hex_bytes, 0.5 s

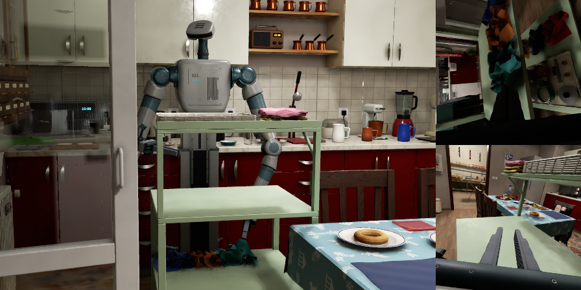R -193 308 2266, 93 18 -31, -31 0 -95, 26. L 137 774 2441, -21 47 -86, -10 86 50, 2. Base. Camera 1301, 0 12 99, 100 -1 0

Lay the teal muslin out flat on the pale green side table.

800800800800800800CB97E359B65170F7F578EFEE800800800
